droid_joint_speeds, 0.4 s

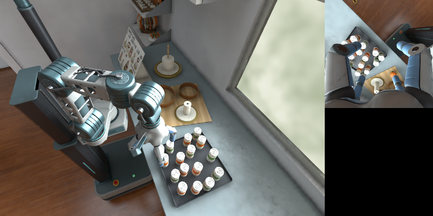R joints 110 -67 -1 95 1 86 -134, 238 -375 1117, 0 0 -100, 0 100 0, 129, tips 0 -73 158, 75 0 158, 0 75 158, -75 0 158. Torso joints 589. Base. Camera 178 -647 1683, 21 59 -78, 93 -36 -2

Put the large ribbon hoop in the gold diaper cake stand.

[-0.22, -0.48, -0.36, 0.64, 0.00, -0.29, 0.70, 0.40, 0.000, 0.038, 0.000, -0.032, 0.000, 0.000, 0.000, -0.032, 0.000, 0.032, 0.000, 0.000, 0.000, 0.000, 0.000, 0.000]
